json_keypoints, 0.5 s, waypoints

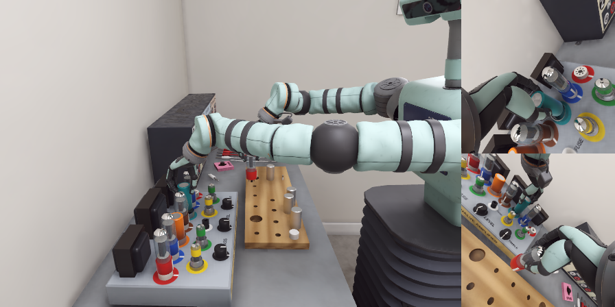R 524 -125 182, 0 0 -100, 100 1 0, 23, tips 13 18 104, 18 54 106, 3 54 105. L 704 -12 135, -1 -1 -100, -94 35 1, 29, tips 13 -17 105, 18 -59 106, 3 -59 106. Base. Camera 538 686 494, 5 -94 -35, -100 -4 -3
{"right": {"points": [523.4, -124.7, 301.7, 502.2, -124.8, 181.6, 545.3, -124.3, 181.7], "thumb": [13.1, 18.1, 104.3], "index": [18.2, 54.0, 105.8], "middle": [3.4, 53.6, 105.4]}, "left": {"points": [705.3, -10.9, 254.8, 681.0, -3.3, 134.9, 727.2, -20.3, 134.6], "thumb": [13.2, -17.5, 104.6], "index": [17.5, -59.4, 105.6], "middle": [3.3, -59.2, 105.6]}, "base": [0.0, 0.0, 0.000]}

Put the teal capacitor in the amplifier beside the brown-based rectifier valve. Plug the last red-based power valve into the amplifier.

{"right": {"points": [524.1, -124.1, 302.0, 510.4, -124.3, 181.9, 538.7, -124.0, 182.0], "thumb": [13.6, 27.5, 102.6], "index": [17.6, 46.2, 103.7], "middle": [3.6, 52.5, 104.3]}, "left": {"points": [704.4, -8.9, 254.9, 687.1, -4.0, 135.0, 719.3, -15.9, 134.8], "thumb": [12.2, -25.5, 103.6], "index": [17.7, -54.0, 104.3], "middle": [3.6, -56.1, 104.2]}, "base": [0.0, 0.1, 0.000]}
